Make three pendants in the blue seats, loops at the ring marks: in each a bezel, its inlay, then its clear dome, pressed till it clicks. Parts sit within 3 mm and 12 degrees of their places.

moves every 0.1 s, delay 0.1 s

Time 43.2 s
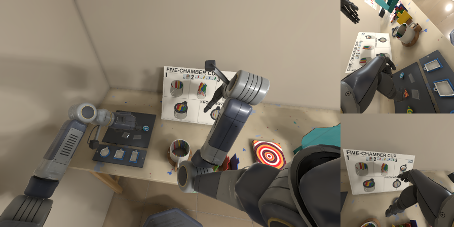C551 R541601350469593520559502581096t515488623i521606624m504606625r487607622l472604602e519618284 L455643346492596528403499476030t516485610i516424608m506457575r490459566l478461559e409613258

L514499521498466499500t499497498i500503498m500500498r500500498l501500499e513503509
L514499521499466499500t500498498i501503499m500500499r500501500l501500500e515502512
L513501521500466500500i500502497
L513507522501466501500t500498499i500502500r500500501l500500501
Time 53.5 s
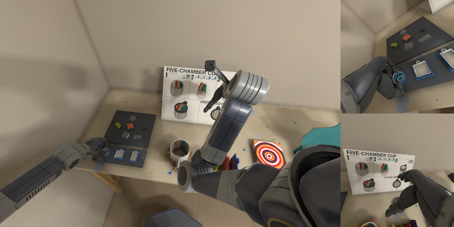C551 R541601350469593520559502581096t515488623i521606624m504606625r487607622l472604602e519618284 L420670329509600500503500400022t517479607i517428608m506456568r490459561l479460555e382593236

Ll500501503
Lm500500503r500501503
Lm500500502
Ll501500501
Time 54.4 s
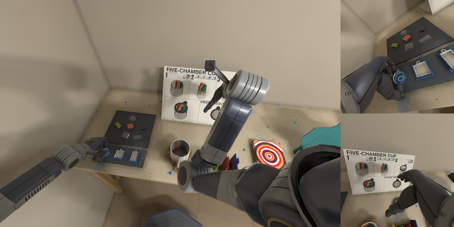C551 R541601350469593520559502581096t515488623i521606624m504606625r487607622l472604602e519618284 L420669329509600500503500400028t516483607i516423608m506457574r490460566l479461559e381593236

L501488501501499500500
L501490504500498500500
L504494513499494501500
L506497526499488502500
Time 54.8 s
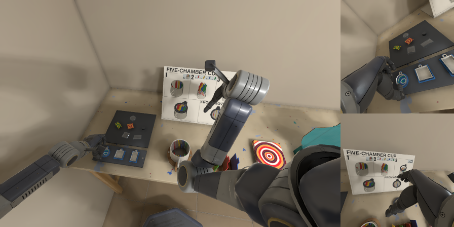C551 R541601351469593520559502581096t515488623i521606624m504606625r487607622l472604602e519618285 L420664332508600500507500400028t516483607i516423608m506457574r490460566l479461559e382593238

L508499537499482502500e520519537
L509500544499479503500e525515548
L510500548499477504500e530509555
L509500549499476504500e535503557
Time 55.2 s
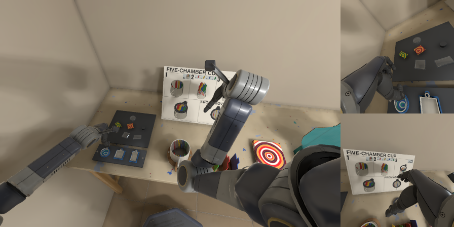C551 R541601350469593520559502581096t515488623i521606624m504606625r487607622l472604602e519618285 L423664350504600500537498407028t516483607i516423608m506457574r490460566l479461559e392599257

L509503546500478503500e537498554
L508506540501480503500e539495549
L506506530501485503500
L504505518501491502500
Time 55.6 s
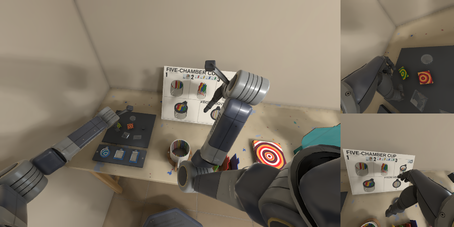C551 R541601350469593520559502581096t515488623i521606624m504606625r487607622l472604602e519618284 L426667366501600500560499420028t516483607i516423608m506457574r490460566l479461559e404598274

L502503507501496501500
hold
hold
L499499499500500500500
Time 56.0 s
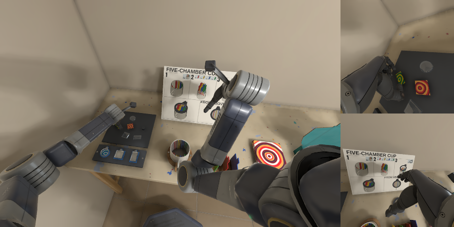C551 R541601350469593520559502581096t515488623i521606624m504606625r487607622l472604602e519618284 L427668370500600500565500424028t516483607i516423608m506457574r490460566l479461559e410597280

L500500500
hold
hold
hold
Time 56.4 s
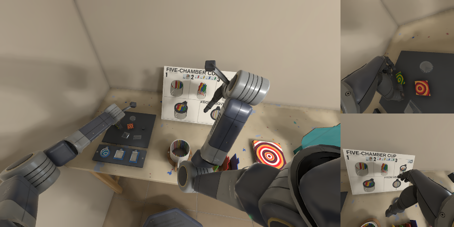C551 R541601350469593520559502581096t515488623i521606624m504606625r487607622l472604602e519618284 L427668370500600500565500424028t516483607i516423608m506457574r490460566l479461559e410597280

hold
hold
L499499499
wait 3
L500502498
L500506498
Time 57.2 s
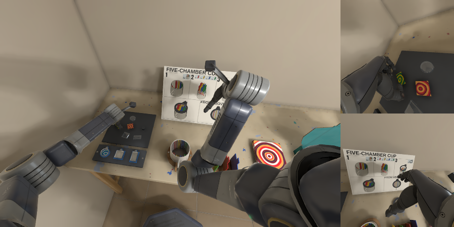C551 R541601350469593520559502581096t515488623i521606624m504606625r487607622l472604602e519618284 L426668370500600500565500424028t516483607i516423608m506457574r490460566l479461559e410597280

L500509498
L500509499
L500506499
L500503499
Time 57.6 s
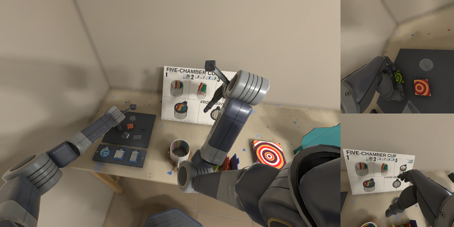C551 R541601350469593520559502581096t515488623i521606624m504606625r487607622l472604602e519618284 L426672370500600500565500424028t516483607i516423608m506457574r490460566l479461559e411598279

L501501499
hold
L500500499
hold
